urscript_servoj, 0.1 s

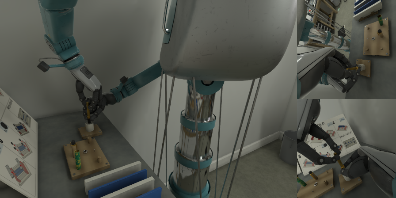R joints 5 1 -26 59 108 -22 -41, 398 31 861, 5 89 -45, 100 -6 0, 0, tips 15 35 124, 16 56 125, 7 45 63. L joints 70 10 -111 63 109 -65 -143, 396 38 919, 23 -27 -93, 97 -4 25, 7, tips 15 -35 125, 24 -59 125, 7 -55 124. Torso joints 493. Base. Camera 136 626 1157, 7 -94 -33, -100 -9 3
servoj([0.0802, 0.0261, -0.4474, 1.0367, 1.8792, -0.3754, -0.7216]) # right
rq_move(255) # right
set_thumb([0.015, 0.035, 0.124]) # right
set_index([0.016, 0.056, 0.125]) # right
set_middle([0.007, 0.045, 0.063]) # right
servoj([1.2271, 0.1677, -1.9304, 1.1043, 1.9097, -1.1339, -2.4958]) # left
rq_move(237) # left
set_thumb([0.015, -0.035, 0.125]) # left
set_index([0.024, -0.059, 0.125]) # left
set_middle([0.007, -0.055, 0.124]) # left
set_torso([0.493])
set_base([0.000, 0.000, 0.0000])

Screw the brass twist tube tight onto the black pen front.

servoj([0.0812, 0.0246, -0.4438, 1.0328, 1.8813, -0.3784, -0.7269]) # right
set_thumb([0.017, 0.054, 0.117]) # right
set_index([0.019, 0.041, 0.119]) # right
set_middle([0.007, 0.045, 0.062]) # right
servoj([1.2376, 0.2701, -1.9514, 1.2799, 1.8655, -0.8686, -1.9841]) # left
rq_move(212) # left
set_thumb([0.015, -0.030, 0.124]) # left
set_index([0.024, -0.062, 0.125]) # left
set_middle([0.007, -0.062, 0.125]) # left
